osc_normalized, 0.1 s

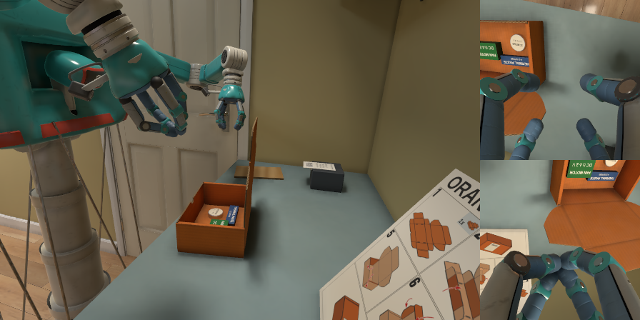R 442 -175 302, 38 37 -85, 48 70 52, 0, tips 0 -7 121, 9 0 122, 0 5 121, -9 0 122. L 434 248 235, 0 -26 -97, -75 64 -18, 53, tips 0 33 123, 33 0 123, 0 -33 123, -33 0 123. Base. Camera 605 -529 373, -16 94 -30, 98 18 2

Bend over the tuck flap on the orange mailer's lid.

[0.022, 0.104, 0.035, -0.060, 0.002, -0.028, 1.00, 0.000, 0.000, 0.000, 0.000, 0.000, 0.000, 0.000, 0.000, 0.000, 0.000, 0.000, 0.000, 0.037, -0.004, -0.031, -0.060, -0.013, 0.001, 0.33, 0.000, 0.000, 0.000, 0.000, 0.000, 0.000, 0.000, 0.000, 0.000, 0.000, 0.000, 0.000, 0.000, 0.000, 0.000]
